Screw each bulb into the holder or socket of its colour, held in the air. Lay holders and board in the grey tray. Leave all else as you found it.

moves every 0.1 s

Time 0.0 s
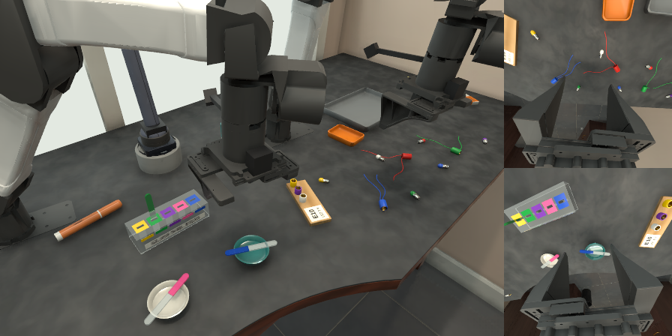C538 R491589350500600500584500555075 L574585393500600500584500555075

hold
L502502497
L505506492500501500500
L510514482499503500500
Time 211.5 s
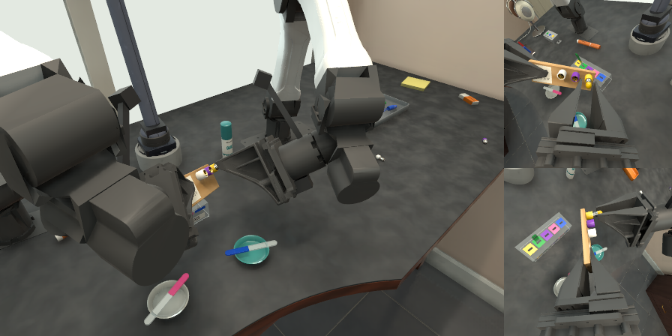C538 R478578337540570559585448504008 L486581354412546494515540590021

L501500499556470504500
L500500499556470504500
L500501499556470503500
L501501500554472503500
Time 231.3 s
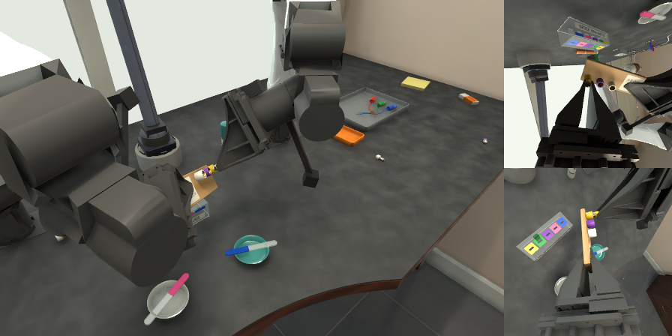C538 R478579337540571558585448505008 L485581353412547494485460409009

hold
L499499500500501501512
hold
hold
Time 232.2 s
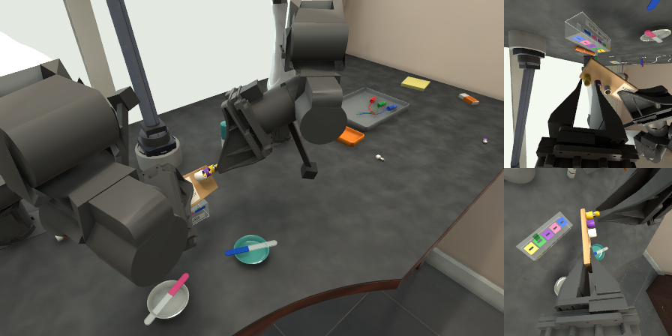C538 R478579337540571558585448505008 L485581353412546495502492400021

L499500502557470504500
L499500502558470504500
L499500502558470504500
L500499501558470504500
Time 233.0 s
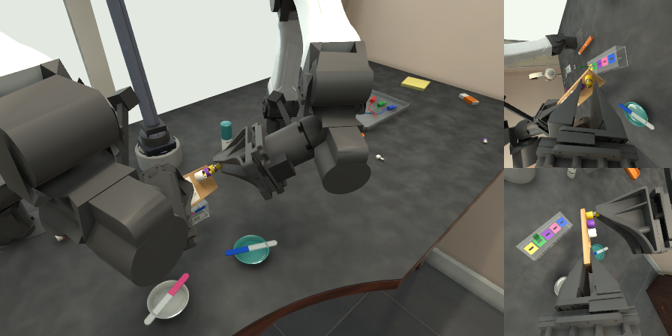C538 R478579337540571558585448505008 L485581354411546495546589506021

L500500499558469504500
L501500499557470504500
L501500499558470504500
L501500499557470503500
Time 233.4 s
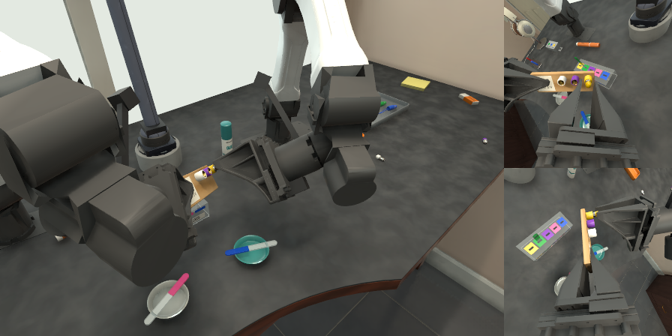C538 R478579337540571558585448505008 L485581354411546494524556579021

L501500499557470503500
L501501499557470503500
L500501499557470504500
L500500499557470504500
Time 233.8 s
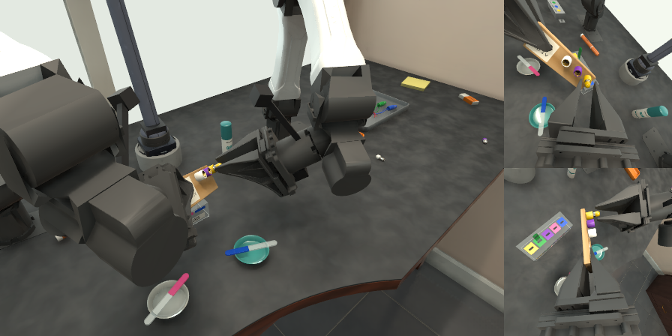C538 R478579337540571558585448505008 L485581354412546494487486598021

L500500500548474503500
L501500500532482502500
L501500500516491501487
hold
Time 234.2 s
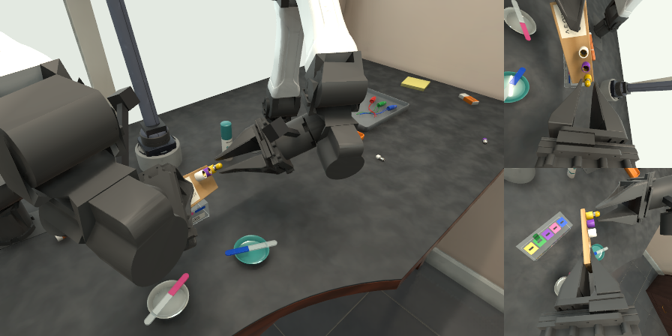C538 R478579337540571558585448505008 L485581354412547494465444575014

L500500500502499500500
hold
L500500500490506499500
L500500501469517498497
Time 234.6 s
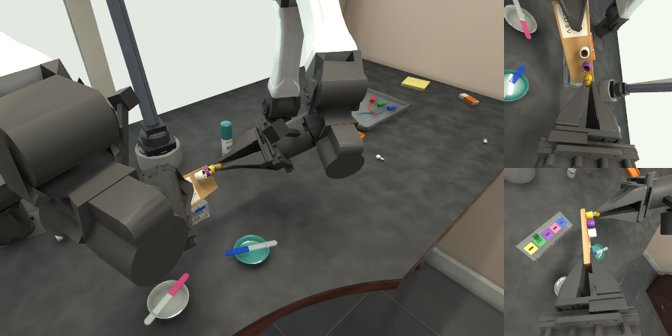C538 R478579337540571558585448505008 L485581354412547494466445577009

L499500501452526497505
L499500501444529496500
L500500501443530496500
L500500500442531496500
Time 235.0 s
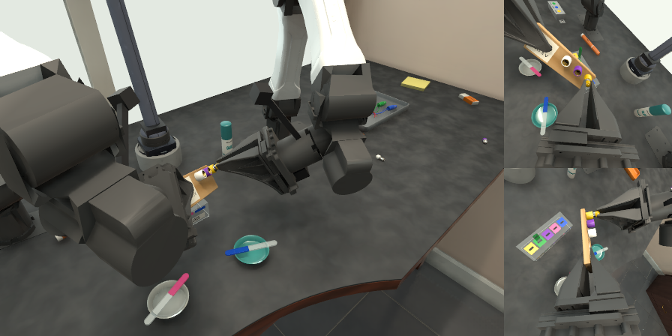C538 R478579337540571558585448505008 L485581354412547494498508600009

L499500500441531497500
L499500500442531497500
L499500499442531497500
L499500499442531497500
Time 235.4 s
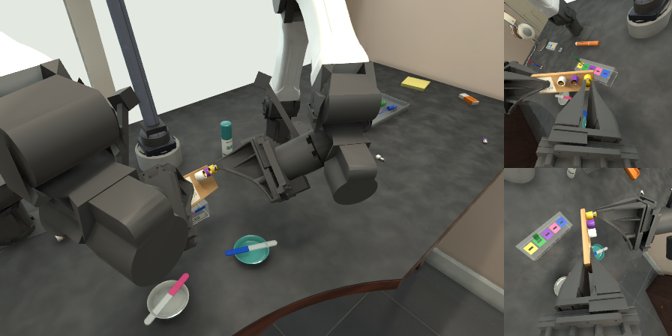C538 R478579337540571558585448505008 L485581354412547495535572560009

L499500499442530497500
L499500498442530497500
L499499498441531497500
L499499498440531497500
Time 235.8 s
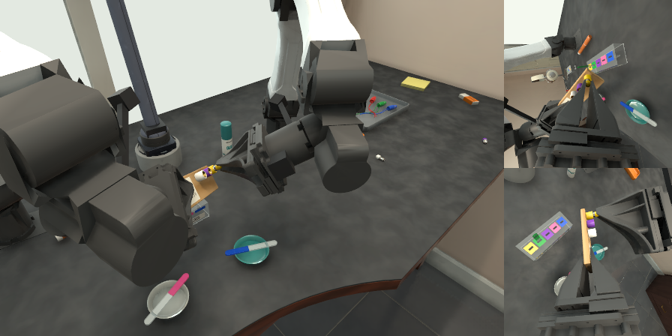C538 R478579337540571558585448505008 L485582354412547495547586479009

L499499498440531497500
L499499498440531497500
L499499498441531497500
L499499499441531497500
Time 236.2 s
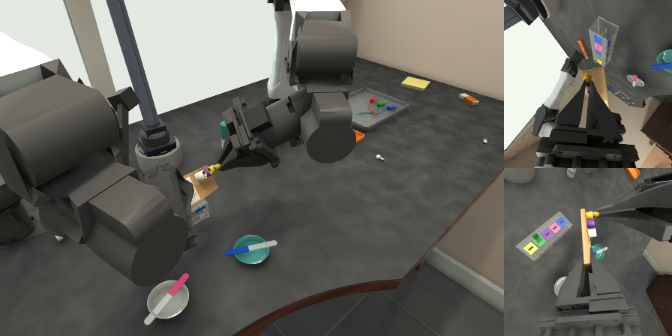C538 R478579337540571558585448505008 L485582354412547495526539412009

L499498499441531497500
L499498499440531497500
L499498499451526498500
L498498500473515499500
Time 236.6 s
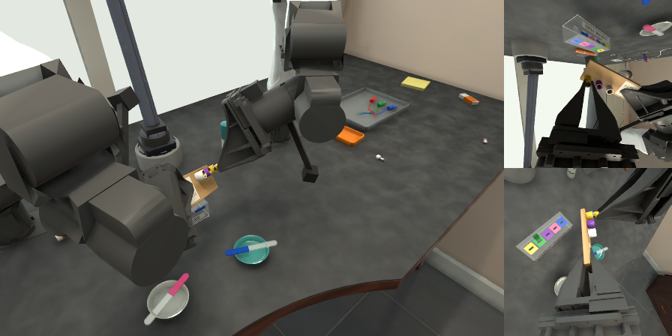C538 R478579337540571558585448505008 L485582353412547494489468406009

hold
hold
L499499500499501501512
hold
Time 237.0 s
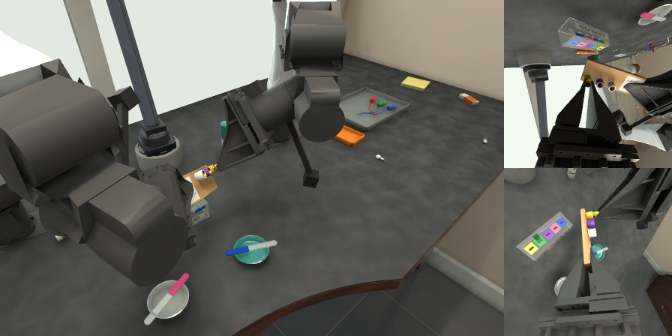C538 R478579337540571558585448505008 L485581353412547495485461409008

hold
L499499500499500501500
L500498500
L503497501503499501500
L506495501506497501500
